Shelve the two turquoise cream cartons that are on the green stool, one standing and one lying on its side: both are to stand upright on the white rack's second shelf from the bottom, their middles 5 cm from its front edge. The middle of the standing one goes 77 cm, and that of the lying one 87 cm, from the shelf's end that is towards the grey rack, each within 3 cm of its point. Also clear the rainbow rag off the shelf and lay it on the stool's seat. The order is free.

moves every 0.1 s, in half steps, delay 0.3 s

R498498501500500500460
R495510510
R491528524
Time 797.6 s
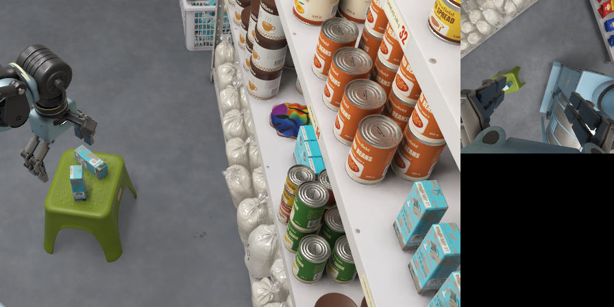C550 R429767457500600501440501420120

R489548542499496498500
R484562554499490496500
R481572563498486494500
R479578568498484494500
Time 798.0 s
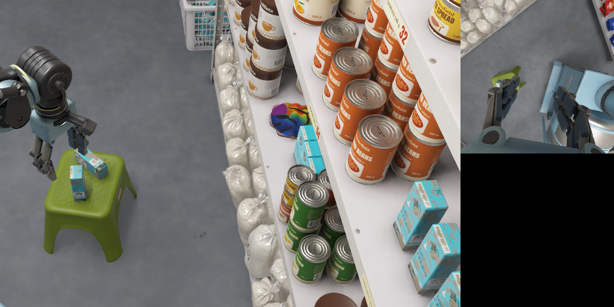C550 R428771460500600501441501420079

R477582571497482492500
R479584570499482492500
R479584570500482494500
R479582570498482494500
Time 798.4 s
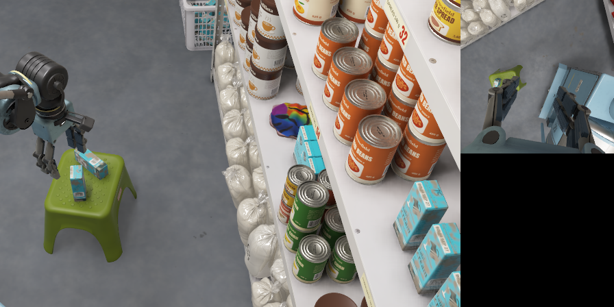C550 R424787474505600499450501414079

R478582573498482494500
R478582573500482494500
R477582571500482494500
R479582568497482492500
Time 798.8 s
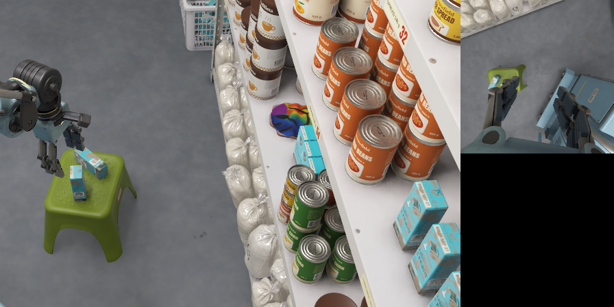C550 R420806489511599498462503408080

R479584570497482492500
R479584570498484494500
R479582570498484494500
R479582570498482494500
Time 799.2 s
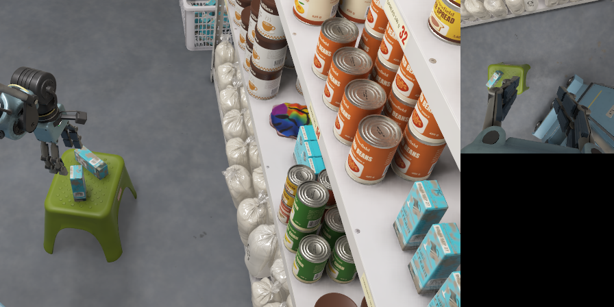C550 R416824504517599499475503403079

R479584570497482492500
R479584570497482492500
R479584568500482494500
R481586568500482494500
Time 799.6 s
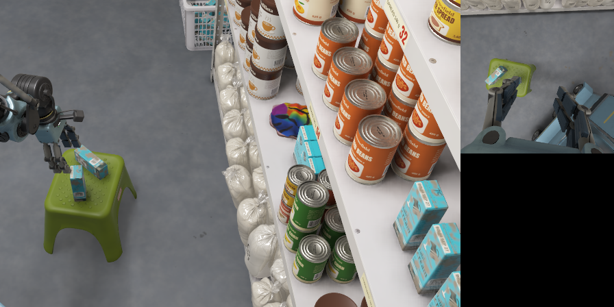C550 R412843519522598500488502401079

R482588565497482492500
R484588565497482492500
R486584558498486494500
R489578548499490496500
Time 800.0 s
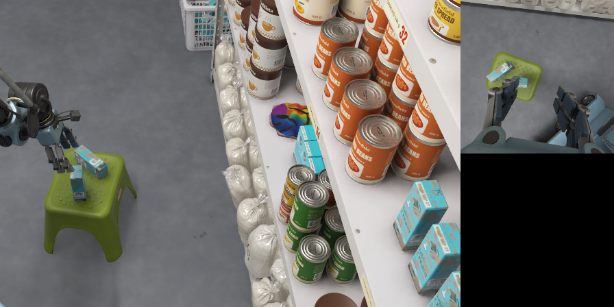C550 R408862533527596502502501400079

R493568534499494498500
R496556520
R501536510
R501514504
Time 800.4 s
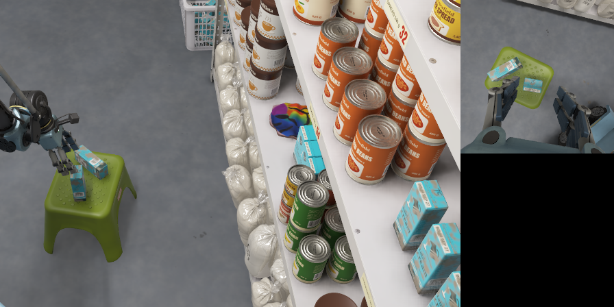C550 R405880545531595503511500401079

hold
hold
hold
hold
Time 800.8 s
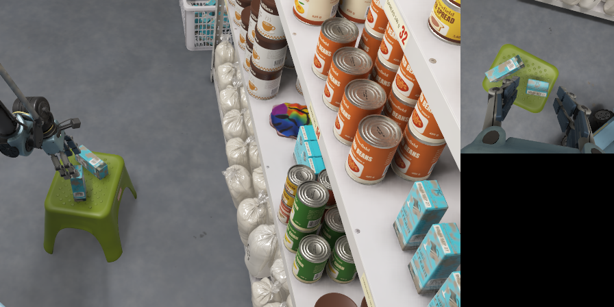C550 R405886547531595503511500401080

R502520499500498500500
R504540499500496500500
R508558497500496500500
R508566497500496500500
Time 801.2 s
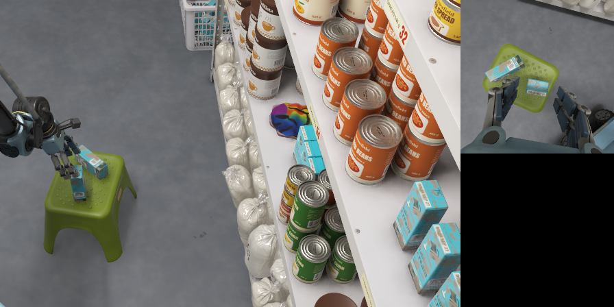C550 R405887547531595503512500401080

R508564499
R508554499500500500490
R507540502
R504528501
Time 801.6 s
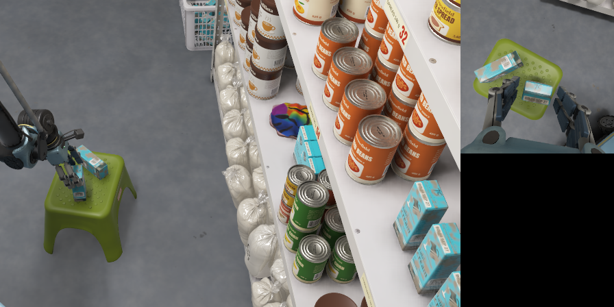C550 R407900546531595505515500401080

R502516499
hold
hold
R499498503500500500480
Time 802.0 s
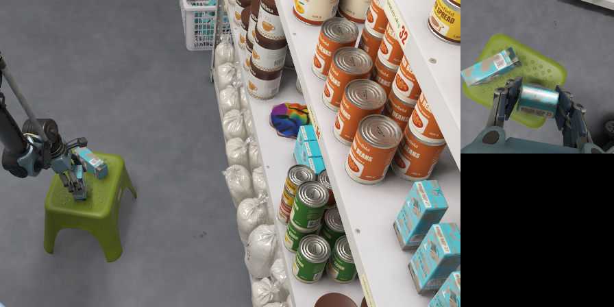C550 R408908546531595505514500401069

hold
R500500500
hold
R500498500
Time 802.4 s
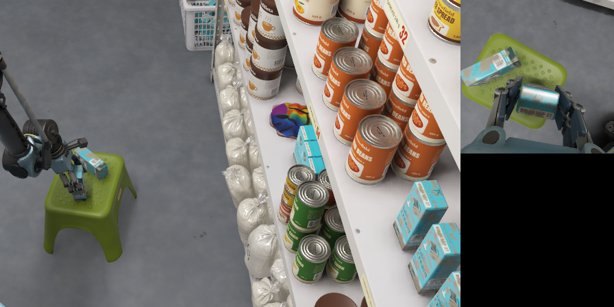C550 R408908546531595505514500401062

R500488500500500500496
R500476500
R498464501
R498456501
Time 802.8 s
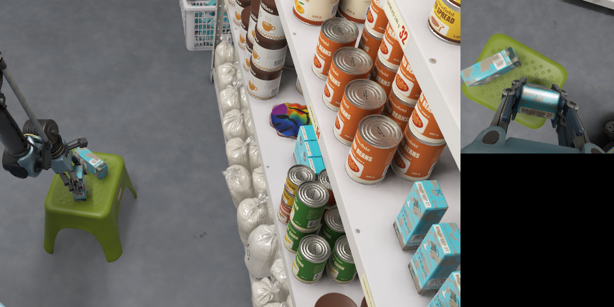C550 R408908546531595505514500401053

R498458501
R500464500
R500480500
R500492500
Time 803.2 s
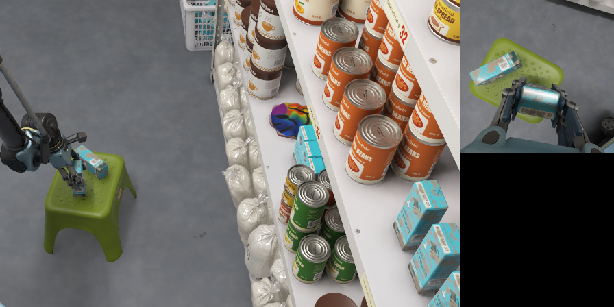C550 R408900546531595505514500401052

hold
hold
R504476499
R513454496
R537442485
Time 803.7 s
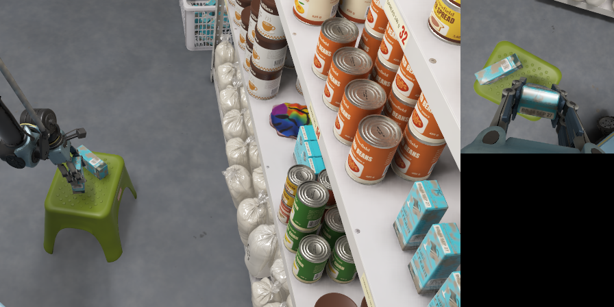C550 R408897546531595505515500401052

R561444480
R577444472
R587444469
R590442468
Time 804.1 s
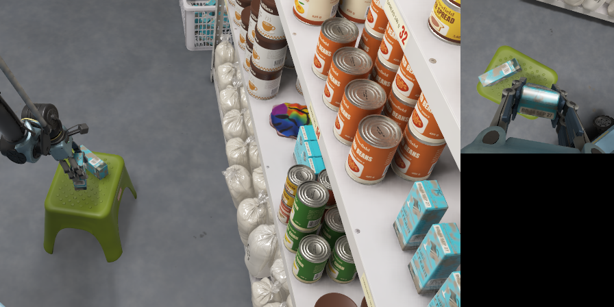C550 R412889545531595505514500401052

R590444468
R590444468499500498500
R590444468
R590444468
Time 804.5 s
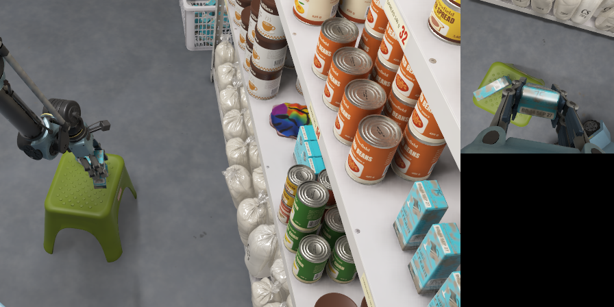C550 R430877538530595505515500401052

R590444466
R590444468
R590444468
R590444468
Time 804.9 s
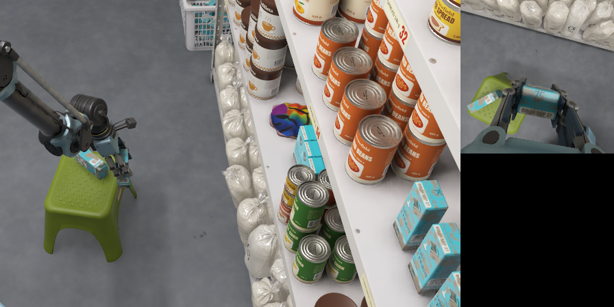C550 R450865531530595505515500401052

R590444468
R588444468499502498500
R588444468
R590444468
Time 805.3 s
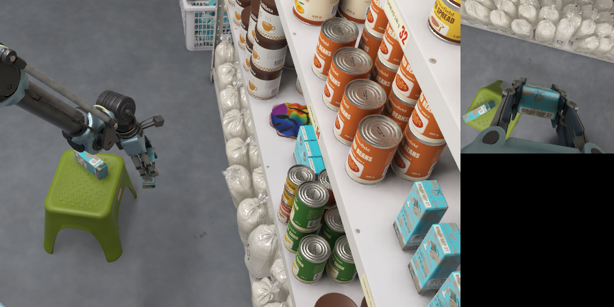C550 R470854524530595505515500401052

R590444468
R588442468
R588442468
R590444468
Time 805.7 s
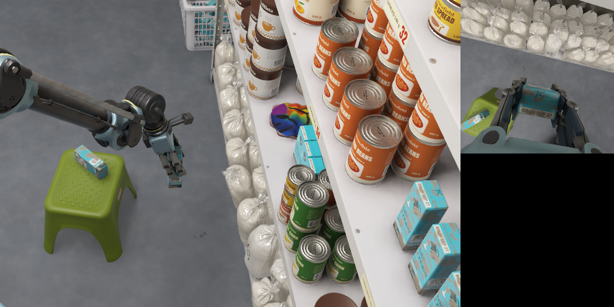C550 R490842517530595504514500401052

R590444468
R590446468
R591448469
R595452474
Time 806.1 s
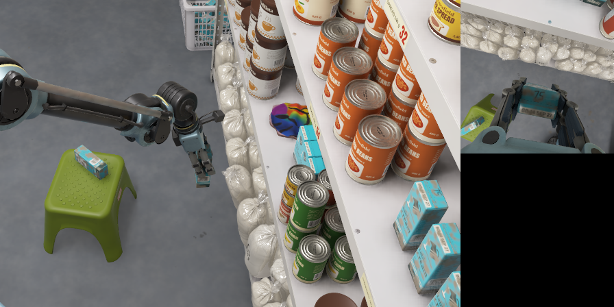C550 R509830509530595504514500401052

R597456480
R599468488
R597478495
R590490504
